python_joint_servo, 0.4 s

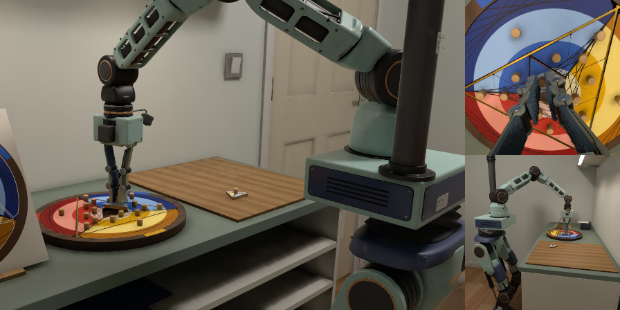R joints -52 56 -36 85 39 52 76, 529 276 57, 0 1 -100, -95 -30 -1, 10. Torso joints 397. Base. Camera -410 918 410, 66 -72 -22, -73 -68 4
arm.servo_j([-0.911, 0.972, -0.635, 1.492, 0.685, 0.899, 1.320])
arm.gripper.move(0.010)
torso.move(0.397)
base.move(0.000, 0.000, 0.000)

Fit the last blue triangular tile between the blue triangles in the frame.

arm.servo_j([-0.908, 0.994, -0.631, 1.478, 0.685, 0.894, 1.326])
arm.gripper.move(0.007)
